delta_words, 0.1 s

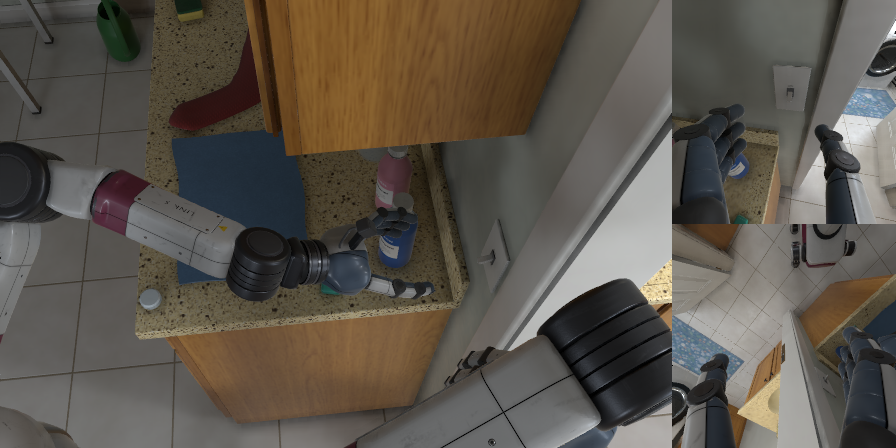R 170 605 119, 0 100 0, -78 0 63, 126, tips 0 -75 145, 23 74 147, 0 74 147, -23 74 147. L 100 799 398, 87 42 24, 23 8 -97, 84, tips 0 48 153, 23 -53 148, 0 -54 148, -23 -53 148. Camera 2013, -1 87 50, 100 1 0

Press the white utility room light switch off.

R right 0 L right 0 open 43t500528491i500483499m500484499r500483499
